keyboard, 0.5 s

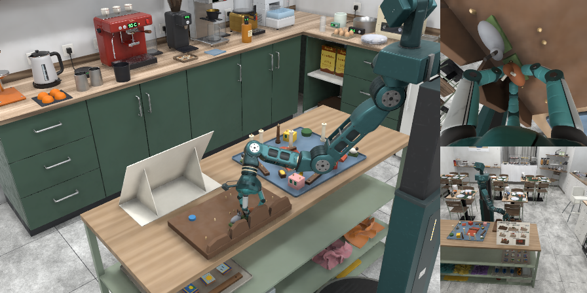R 72 1052 1351, 3 99 -13, 36 11 93, 28, tips 0 -21 151, 21 12 152, -19 11 152. Base. Camera 1111, -2 49 87, 100 4 0

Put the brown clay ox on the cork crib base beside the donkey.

> w1 z9 thumb -1 -9 2 index 13 10 5 middle -10 3 1
